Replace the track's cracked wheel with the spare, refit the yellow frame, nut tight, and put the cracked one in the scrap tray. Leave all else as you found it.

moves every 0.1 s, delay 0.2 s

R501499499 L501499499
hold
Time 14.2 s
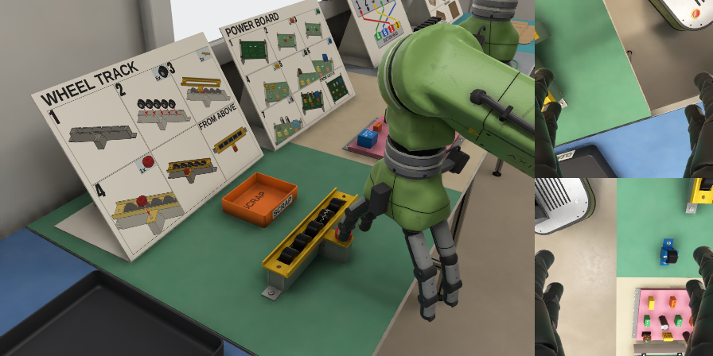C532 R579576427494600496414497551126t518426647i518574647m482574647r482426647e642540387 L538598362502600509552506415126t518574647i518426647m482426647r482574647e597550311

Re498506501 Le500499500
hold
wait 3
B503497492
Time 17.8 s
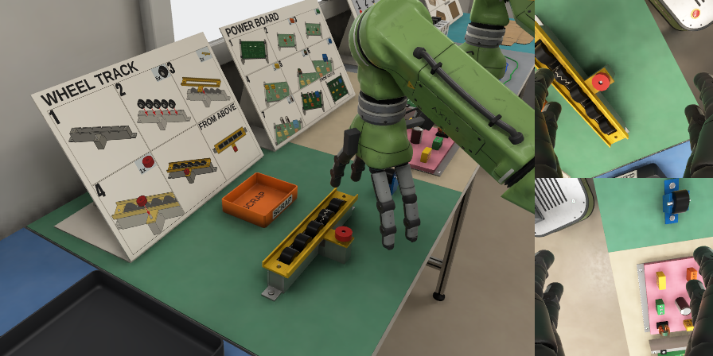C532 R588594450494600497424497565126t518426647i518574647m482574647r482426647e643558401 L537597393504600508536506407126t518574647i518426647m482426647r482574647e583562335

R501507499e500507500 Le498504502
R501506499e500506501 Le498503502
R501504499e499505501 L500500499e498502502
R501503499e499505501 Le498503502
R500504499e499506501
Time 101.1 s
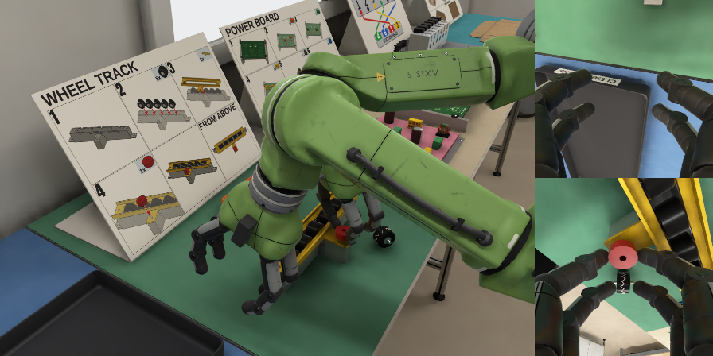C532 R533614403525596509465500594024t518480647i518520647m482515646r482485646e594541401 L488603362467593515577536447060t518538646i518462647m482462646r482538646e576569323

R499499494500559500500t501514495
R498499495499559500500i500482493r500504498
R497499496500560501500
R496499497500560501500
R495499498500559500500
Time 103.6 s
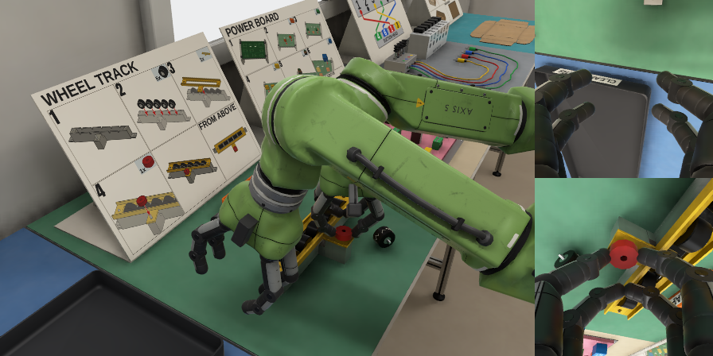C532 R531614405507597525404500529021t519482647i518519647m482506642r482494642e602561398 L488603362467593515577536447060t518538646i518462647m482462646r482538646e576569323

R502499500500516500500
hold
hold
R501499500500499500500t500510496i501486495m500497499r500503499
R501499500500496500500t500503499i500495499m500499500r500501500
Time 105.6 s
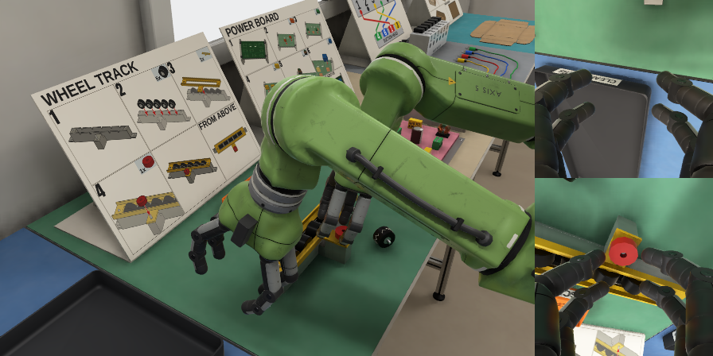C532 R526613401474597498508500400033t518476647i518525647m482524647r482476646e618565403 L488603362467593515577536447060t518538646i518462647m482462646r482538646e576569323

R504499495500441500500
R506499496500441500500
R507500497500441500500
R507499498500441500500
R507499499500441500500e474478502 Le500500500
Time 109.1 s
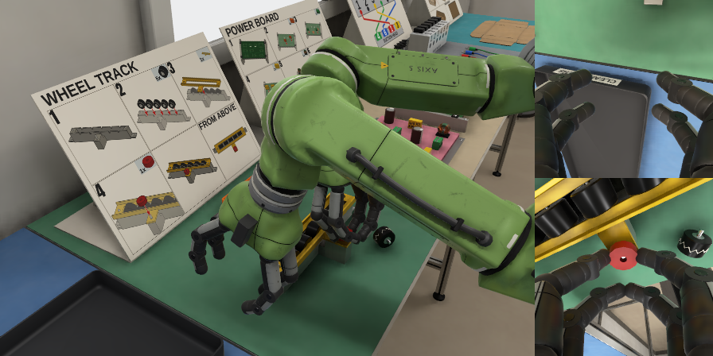C532 R531614398509596475594500533020t518482647i518518646m482507642r482495642e602554406 L488604362467593515577536447060t518538646i518462647m482462646r482538646e576569323

R495499501500559500500
R495499502500560500500
R496500503500560500500
R497499505500560500500
R498499505500559500500
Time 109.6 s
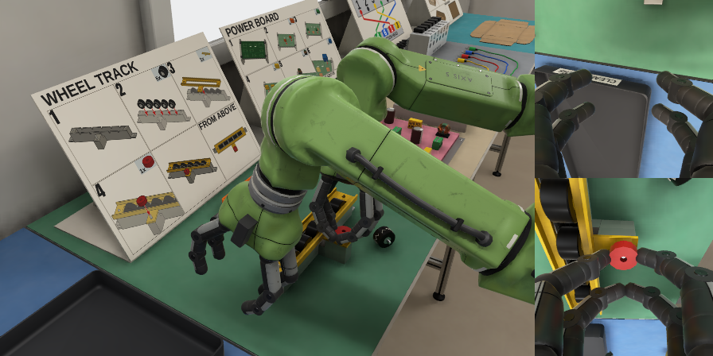C532 R527615399481597483567500425020t518482647i518518646m482507642r482495642e614563404 L488604362467593515577536447060t518538646i518462647m482462646r482538646e576569323

R499500506500559500500
R500499506500560500500
R501499506500560500500
R503499506500559500500
R504499506500559500500
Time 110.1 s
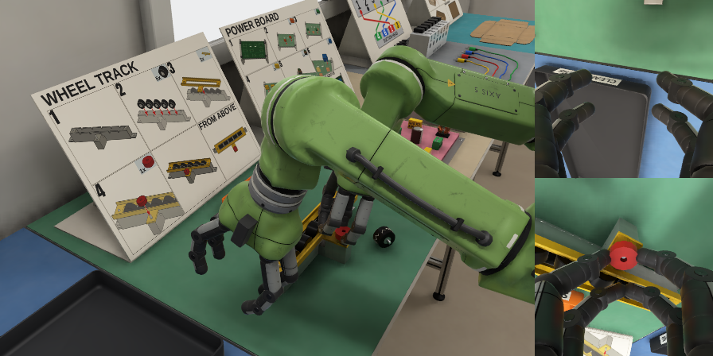C532 R526615402475597506476500403020t518482647i518519646m482507642r482495642e618566401 L488603362467593515577536447060t518538646i518462647m482462646r482538646e576569323

R505499505500560500500
R506499504500560500500
R507499503500559500500e476490495
R507499501500559500500e475488496
R507499500500560500500i499482494e474489498
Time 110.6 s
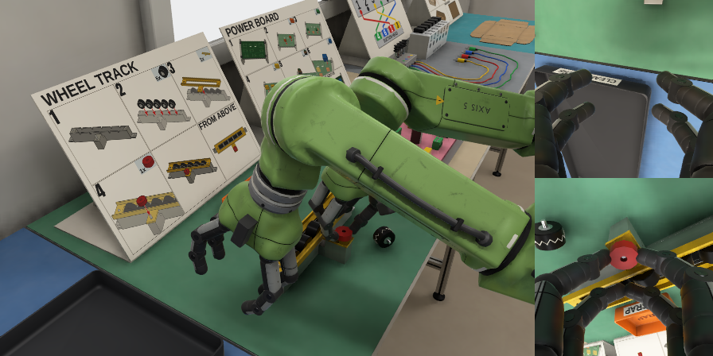C532 R529615405494597525403500475020t518482647i518519646m482507642r482495642e609563398 L488603362467593515577536447060t518538646i518462647m482462646r482538646e576569323

R507499499500557500500i499482494e476490500
R505499499500545500500i499482494
R504499499500530500500i499482493
R503499500500515500500i499482493
Rt501513495i499483494
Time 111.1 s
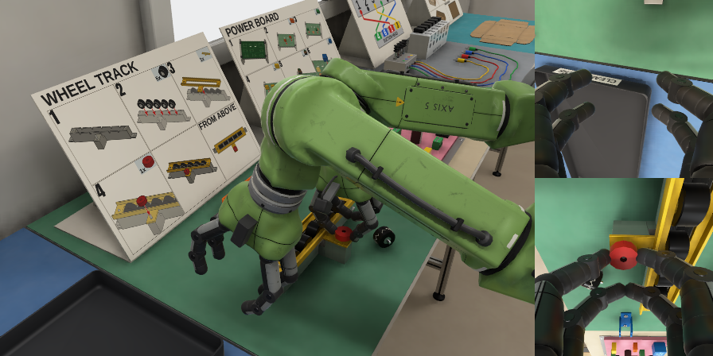C532 R532615404516596521419500559020t518482647i518518647m482507642r482495642e599559398 L488604362467593515577536447060t518538646i518462647m482462646r482538646e576569323

R501499500500501501500i499483494
Ri499483494
Ri499483493
Rt500510496i499487495m500496498r500504498
R501500500500499500500t500503499i500495499m500499500r500501500
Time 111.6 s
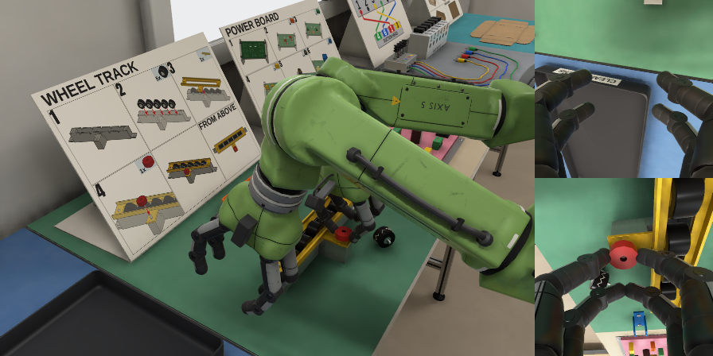C532 R532615404516596521422500562021t519482647i518518647m482507642r482495642e599559398 L488603362467593515577536447060t518538646i518462647m482462646r482538646e576569323

R501499501500497500500t500499500i500501500m500501500r500499500
R500499501500490500500t500499500m500501500
R499499501500480500500t500498500i500502500m500502500r500498500
R498498501500464500500t500498500i500502500m500503500r500497500
R496497502500450500500t500495500i500506500m500508501r500491501
R495497501500442500500t500495499m500511502r500487502
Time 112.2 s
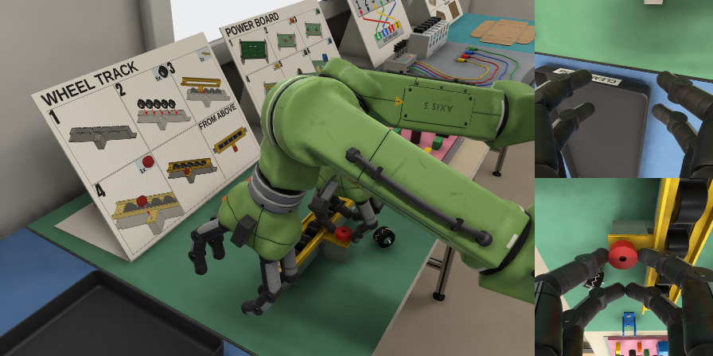C532 R531614405512596524410500544025t519479647i518520647m482509643r482493643e602560398 L488604362467593515577536447060t518538646i518462647m482462646r482538646e576569323

R495498500500441500500t500497499m500511503r500487503
R496499498500441500500t499500500i500500499m500509503r500490503
R496499497500441500500
R496500496500441500500t500501500i500499500m500503501r500497501
R497500495500441500500m500502500
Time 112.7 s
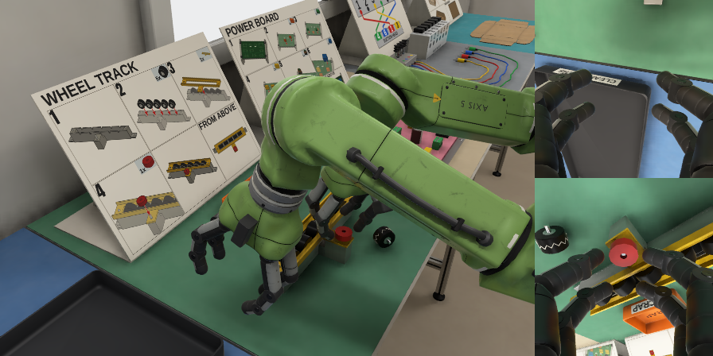C532 R527614404486597522417500445034t519475647i518525647m482522646r482478646e613564399 L488603362467593515577536447060t518538646i518462647m482462646r482538646e576569323

R499499494500441501500r500499500
R500499494500441501500m500501500
R501499494500441500500
R502500494500441500500
R503499494500441500500
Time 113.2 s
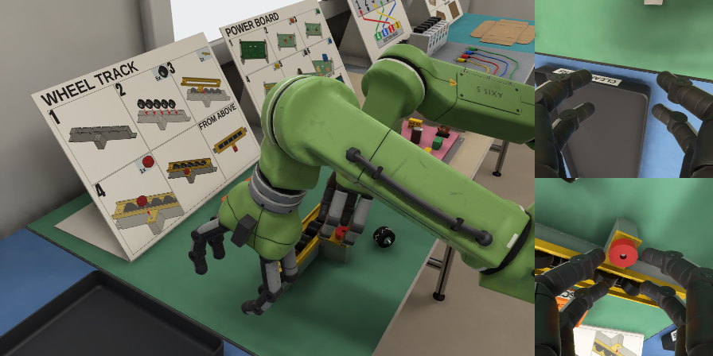C532 R526614400475597495520500402033t519475647i518525647m482524646r482476647e618565403 L488603362467593515577536447060t518538646i518462647m482462646r482538646e576569323

R505499495500441500500e484487506 Le498500500
R506499496500440500500
R507499497500440500500
R507499499500441500500
R507499500500441500500
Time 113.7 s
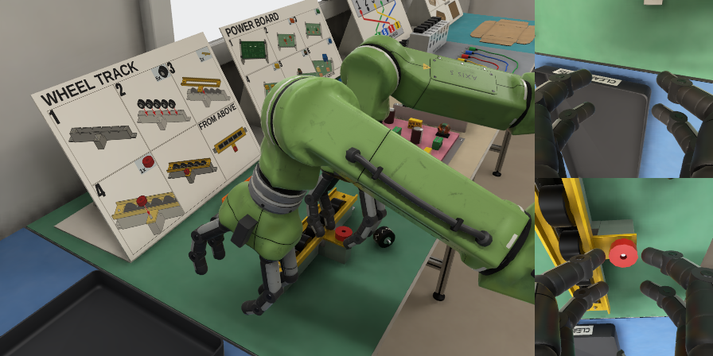C532 R528614398493597475596500471033t519475647i518525647m482524646r482476647e610559405 L488604362467593515577536447060t518538646i518462647m482462646r482538646e576569323

R507499501500440500500
R507499502500440500500
R506499503500441500500
R506499504500441500500
R504498505500441500500
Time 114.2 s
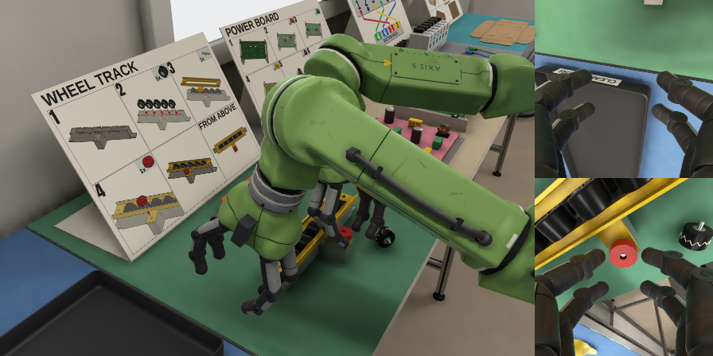C532 R532614398517596479578500563033t519475647i518525647m482524646r482476647e598549405 L488604362467593515577536447060t518538646i518462647m482462646r482538646e576569323

R503499506500440500500
R501500507500440500500
R501501506500443500500
R500501505500455501500
R501501503500470500500
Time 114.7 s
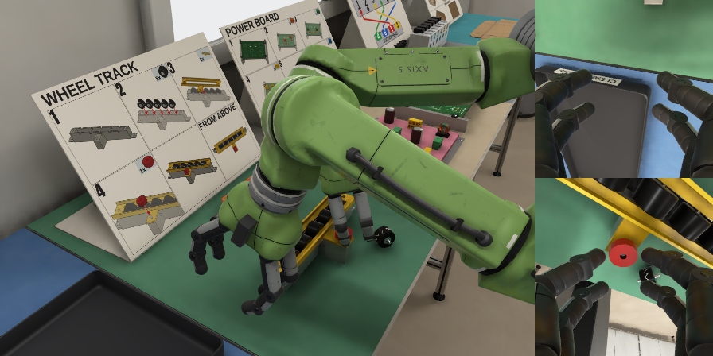C532 R533614402526596504482500598033t519475647i518525647m482524646r482476647e594541401 L488604362467593515577536447060t518538646i518462647m482462646r482538646e576569323

R501500501500485500500
hold
hold
R501500501t500503500i500497500m500498500r500503500
R501501501500501500500t500508500i500491500m500492500r500508500
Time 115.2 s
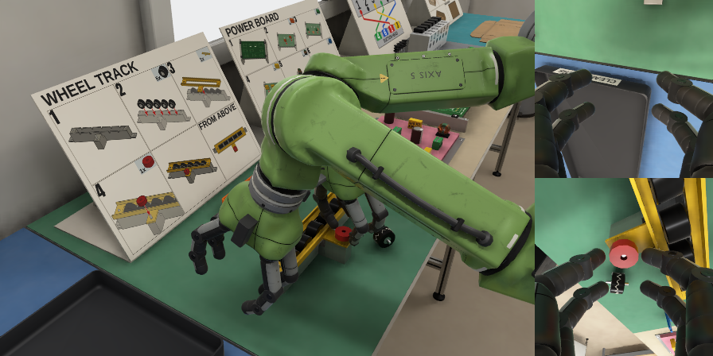C532 R533614403522597514446500584033t519475647i518525647m482524646r482476647e595541399 L488604362467593515577536447060t518538646i518462647m482462646r482538646e576569323

R501501500500502500500t500504500i500497500m500497500r500503500
R501500500500503500500t500506498i500490497m500490497r500509497
R501500500500508500500t500514494i500480491m500481492r500519492
R502500499500515500500t500522490i500469485m500471486r500529486
R502499497500532501500i500470485m500477488r500523488
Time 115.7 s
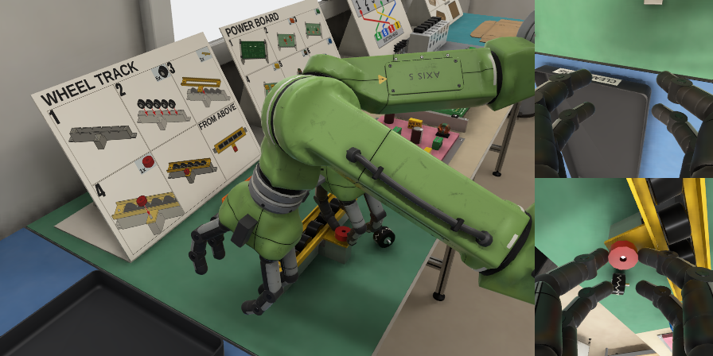C532 R533615403523596513450501586024t519480647i518520647m482517645r482483645e594541400 L488603362467593515577536447060t518538646i518462647m482462646r482538646e576569323

R502499495500548501500t500523490i500469485m500483492r500517492
R501499494500557500500t500523490
R500499494500559500500
R498499494500559500500
R497499495500558500500
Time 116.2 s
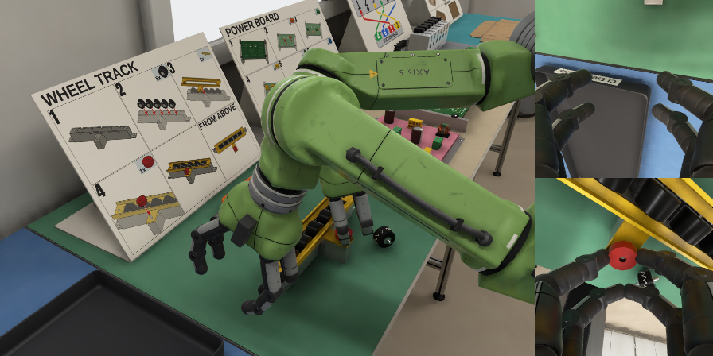C532 R533615400525596491532500595020t518481646i518518646m482505641r482495642e595546403 L488603362467593515577536447060t518538646i518462647m482462646r482538646e576569323

R496499496500558500500e516516506
R495499497500559501500
R495499499500559501500
R495499500500558500500
R494499501500558500500
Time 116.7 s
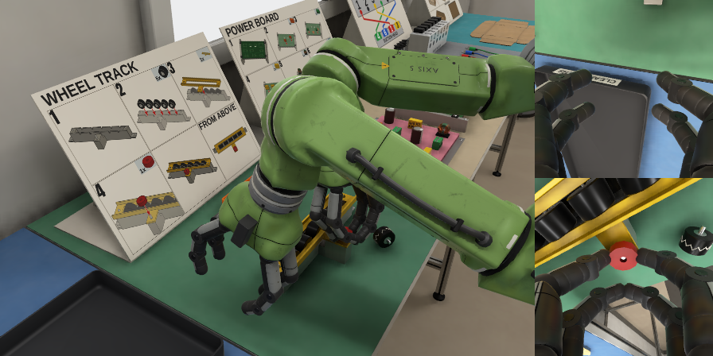C532 R530615397505596474598500518020t518482646i518518646m482505642r482495642e604555406 L488604362467593515577536447060t518538646i518462647m482462646r482538646e576569323

R495499502500559500500
R495499504500559500500
R496499505500557500500
R497499505501552500500
R499499505501547501500i499468484r500517491
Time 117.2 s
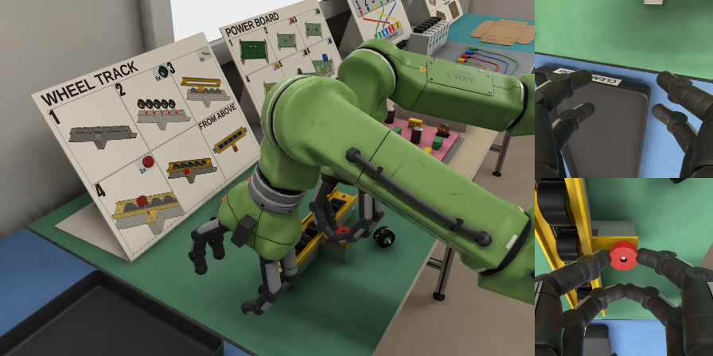C532 R526615399481597483565499424020t518482646i518519646m482505642r482495642e615563404 L488603362467593515577536447060t518538646i518462647m482462646r482538646e576569323

R499498505500542501500
R500498504500537500500
R500499504500532500500
R501499503500528500500
R501499503500525500500
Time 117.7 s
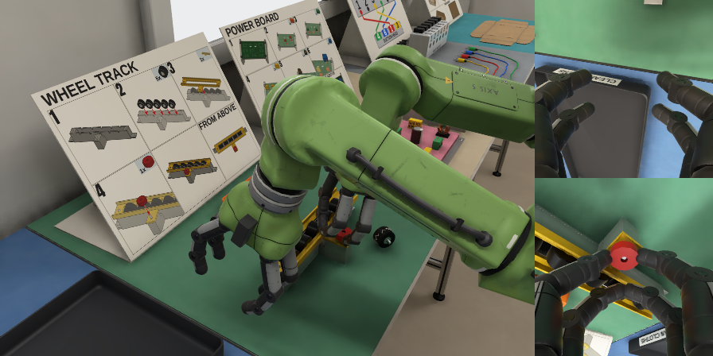C532 R525615401474597501498500400019t518483646i518518646m482505642r482495642e618565402 L488604362467593515577536447060t518538646i518462647m482462646r482538646e576569323

R501499503500521500500
R502499502500518500500
R502499502500515500500i499468485
R501499501500509500500i499468485
R501499501500504500500i498468485
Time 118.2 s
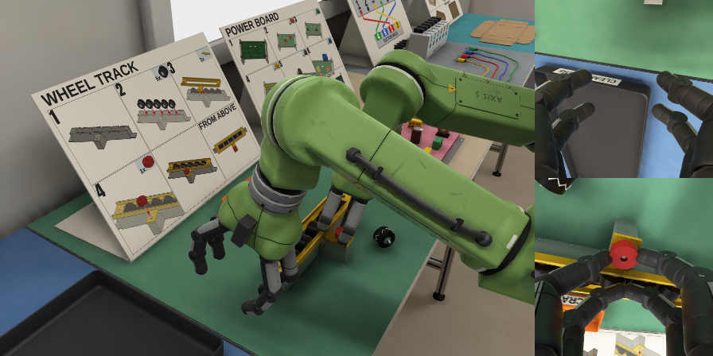C532 R526615403475596509465500406020t517483646i518518646m482505642r482495642e617565401 L488604362467593515577536447060t518538646i518462647m482462646r482538646e576569323

Ri498468485
Ri498468485
Rt501516493i498475489m500487493r500513493
R501499500500500500500t500506498i499491497m500495498r500505498
Rt500499500i500501500m500501500r500499500
R501499500500500500500t500499500m500501500r500499500
R501499500500499500500t500498500i500502500m500502500r500498500
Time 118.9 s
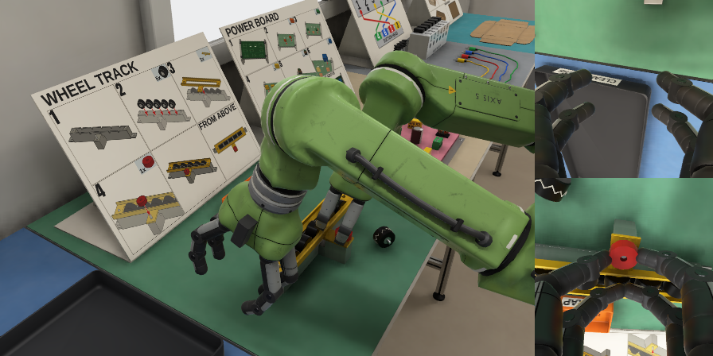C532 R526615403476597510461500408021t517482646i518519646m482506642r482494642e617565401 L488604362467593515577536447060t518538646i518462647m482462646r482538646e576569323

Rt500498500i500501500m500502500r500498500
R501499500500499500500t501494500i500505500m500508501r500492501
R501498500t501489500i500512500m500518503r500482503
R502496500t501486500i500514500m500523503r500477503
R502490500t501491500i500510500m500519503r500480503
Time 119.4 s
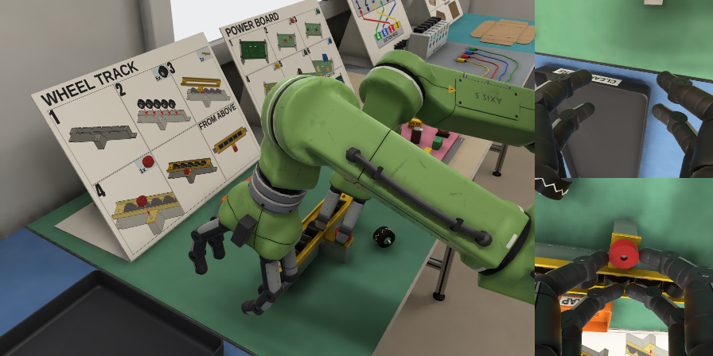C532 R526615403476597510462500407030t517477646i518523646m482511643r482489643e617565401 L488604362467593515577536447060t518538646i518462647m482462646r482538646e576569323

R503484500500498500500m500512502
R511480503500489501500t500499500m500506501r500494501
R521480507501479502500r500497500
R531486510501470503500r500498500
R537494512500465503500m500501500
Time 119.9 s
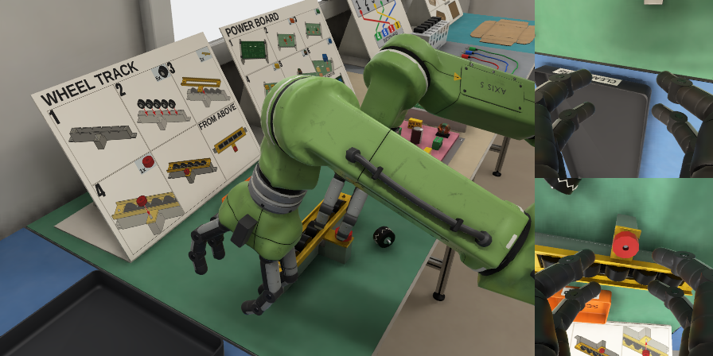C532 R528608404474596507472500404053t518466646i518535646m482534646r482467646e622565402 L488604362467593515577536447060t518538646i518462647m482462646r482538646e576569323

R536504512500465502500
R530512510500469502500
R520518506500478502500
R511520503500487501500
R504513501500494500500
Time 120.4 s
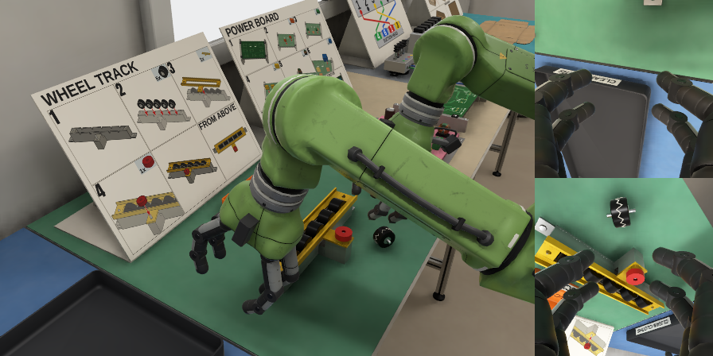C532 R545609409469595490532500405053t518465646i518535646m482535646r482465646e639566403 L488603362467593515577536447060t518538646i518462647m482462646r482538646e576569323

hold
R501499500
hold
hold
hold
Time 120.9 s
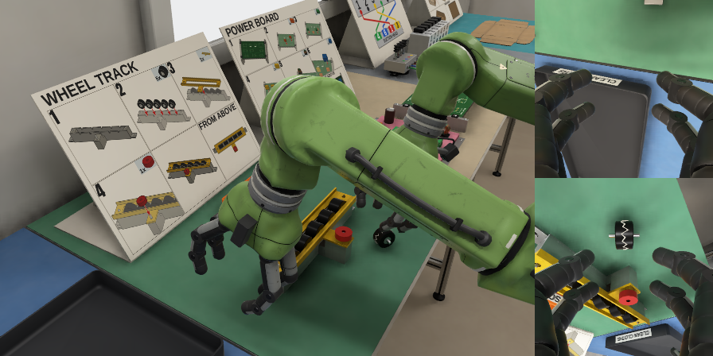C532 R546613409470595488537500407053t518465646i518535646m482535646r482465646e640567403 L488604362467593515577536447060t518538646i518462647m482462646r482538646e576569323

R498508498t500505500i500495500m500495500r500505500
R496515497t500511500i500489500m500489500r500511500
R497517497t500512500i500488500m500488500r500512500
R500513499t500512500i500488500m500488500r500512500
R501508500t500512500i500488500m500488500r500512500
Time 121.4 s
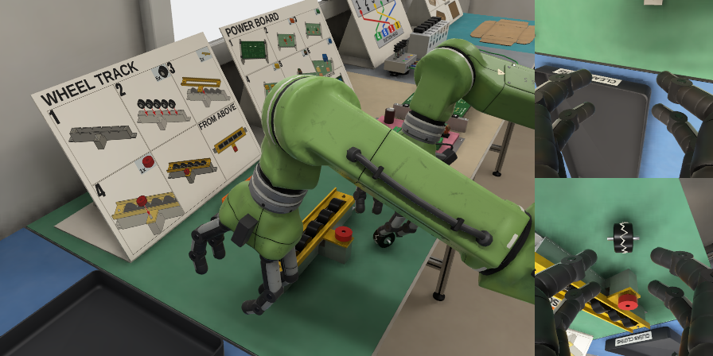C532 R545617408470595488537500407040t518472646i518529646m482528647r482471646e639568403 L488604362467593515577536447060t518538646i518462647m482462646r482538646e576569323

Rt500511500i500488500m500488500r500512500
Rt500502499i500496499m500496499r500504499
Rt500505498i500491497m500492497r500508497
Rt500509495i500486493m500489494r500511494
R501499499t500512496i500485494m500487495r500513495
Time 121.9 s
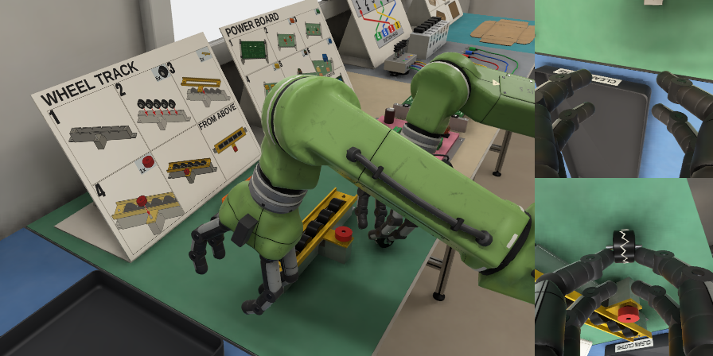C532 R545620408470595488537500407017t518484647i518517647m482514646r482486646e640568403 L488603362467593515577536447060t518538646i518462647m482462646r482538646e576569323

Rt500512495i500484494m500490496r500510496
Rt500512496r500506498
R501498500
R501492500
R501484500
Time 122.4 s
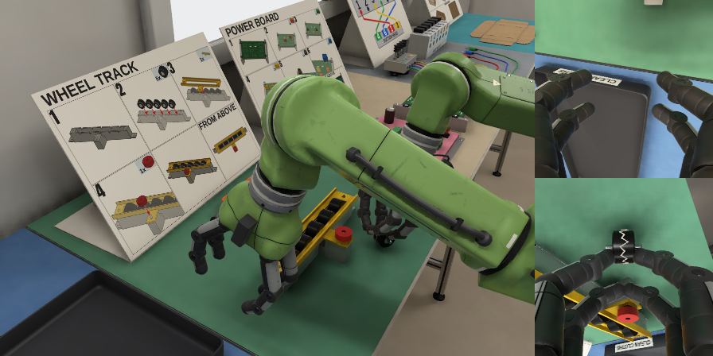C532 R545620408470595488537500407015t518485646i518516646m482506643r482494643e640568403 L488603362467593515577536447060t518538646i518462647m482462646r482538646e576569323

R499471501500502501500e496491501 Le499499500
R496462503500504501500
R482465511500508501500
R465475521499512501500
R454486527499515502500
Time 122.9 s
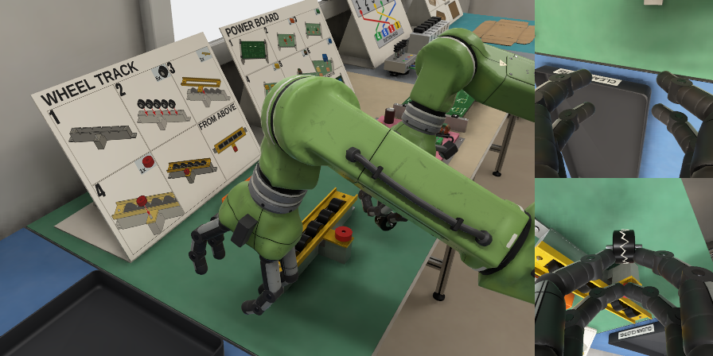C532 R544607409468594489533500405015t518485646i518516646m482506643r482494643e636565403 L488603362467593515577536447060t518538646i518462647m482462646r482538646e576569323

R451494529500517502500
R452498530500518503500
R453498530500519503500
R454499529501518503500
R453499528501517503500
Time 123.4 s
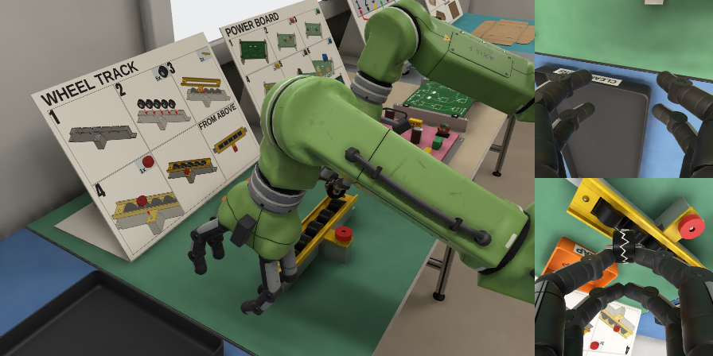C532 R519602425464593498504499400015t518485646i518516646m482506643r482494643e613561409 L488604362467593515577536447060t518538646i518462647m482462646r482538646e576569323

R454502528501516503500
R457507526501513503500
R469514518501508503500
R483517510501504502500
R494512504
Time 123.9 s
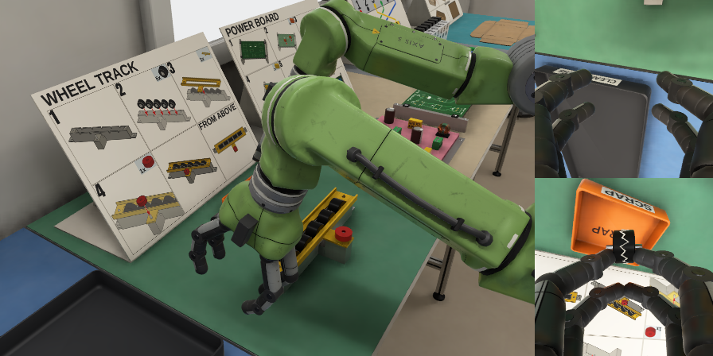C532 R495604439462592509477500403015t518485646i518516646m482506643r482494643e593554415 L488604362467593515577536447060t518538646i518462647m482462646r482538646e576569323

hold
R502500499500500501500
hold
R501501500
R501508500
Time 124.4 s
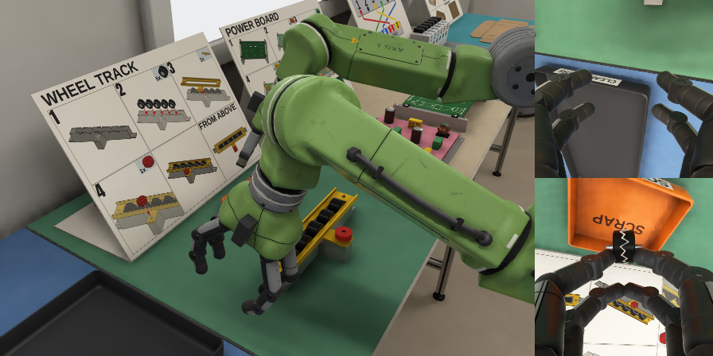C532 R492608441461591510475500403015t518485646i518516646m482506643r482494643e592553415 L488603362467593515577536447060t518538646i518462647m482462646r482538646e576569323

R501514500
R501518500500501501500
R501518500
R502515499
R502511499
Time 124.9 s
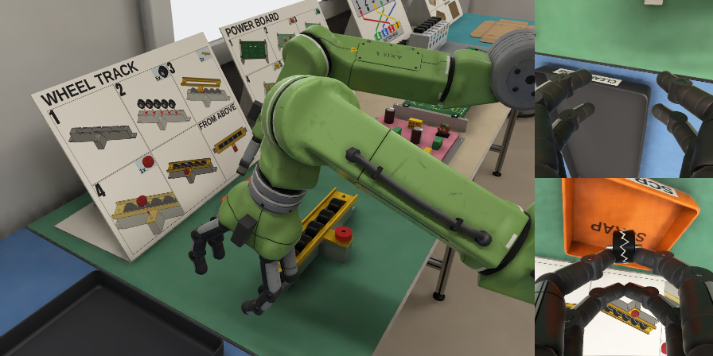C532 R492615441460591510475500403015t518485646i518516646m482506643r482494643e592555415 L488604362467593515577536447060t518538646i518462647m482462646r482538646e576569323

R501506499
R501502500
hold
hold
R501500500500499500500t500506498i500492497m500497499r500503499
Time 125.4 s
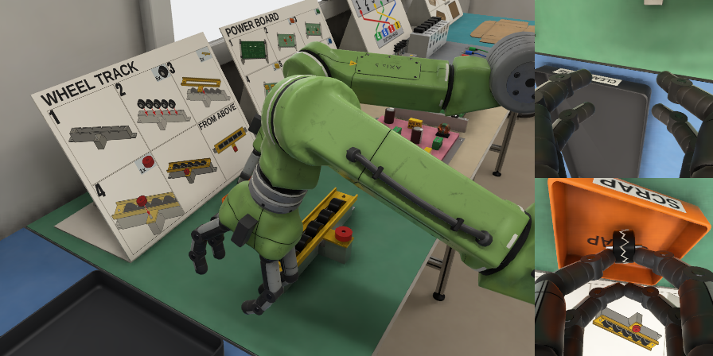C532 R492619441460591510474500403015t518486646i518516646m482506643r482494643e592555415 L488603362467593515577536447060t518538646i518462647m482462646r482538646e576569323

R501500500500498500500t500499500i500499500m500499500r500501500
Ri500501500m500501500r500499500
R501500499500499500500t500498500i500501500m500502500r500498500
R501500499500499500500t500498500i500502500m500502500r500498500
R501498499500498500500t500497500i500503500m500503500r500497500
